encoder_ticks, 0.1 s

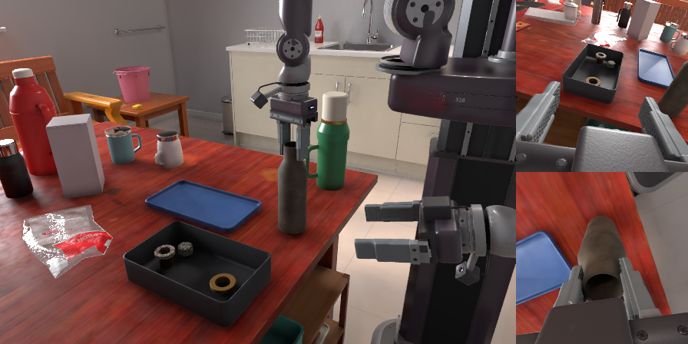R joints 74 9 52 117 -1 3 129, 123 -405 945, 0 1 -100, 37 93 1, 41. L joints -31 64 33 82 -57 -78 1, 354 -201 929, 3 -98 -21, -100 -4 0, 94. Torso joints 811. Base. Camera 866 -147 1252, -83 -38 -41, -41 91 -3
2887,2146,2642,3375,2038,2083,3517,41,1697,2781,2426,2979,1396,1166,2055,94,811,0,0,2048

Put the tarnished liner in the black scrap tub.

2887,2136,2636,3383,2039,2091,3517,35,1697,2782,2426,2978,1396,1166,2055,94,811,0,0,2048
